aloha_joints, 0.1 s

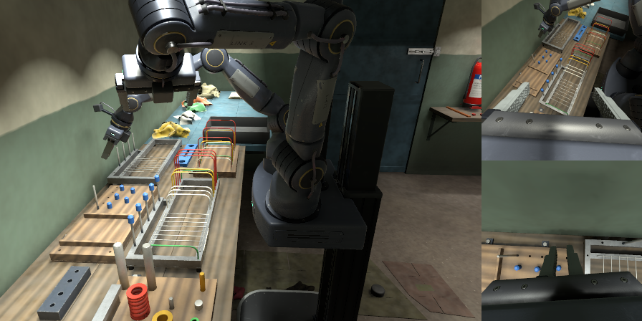R joints -20 54 -12 65 -20 37 16, 704 -80 1017, 50 6 -87, 13 -99 0, 16. L joints 26 -1 -10 76 33 104 -99, 364 349 1308, 28 -71 -64, -93 -37 0, 110. Torso joints 568. Base. Camera 179 951 1445, 4 -92 -39, -100 -4 0
[0.451, -0.022, -0.172, 1.334, 0.575, 1.822, -1.724, 1.00, -0.347, 0.949, -0.201, 1.130, -0.351, 0.645, 0.279, 0.15, 0.568, 0.000, 0.000, 0.000]

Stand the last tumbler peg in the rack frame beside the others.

[0.452, -0.021, -0.173, 1.334, 0.575, 1.823, -1.724, 1.00, -0.412, 0.990, -0.197, 1.133, -0.354, 0.630, 0.312, 0.15, 0.568, 0.000, 0.000, 0.000]
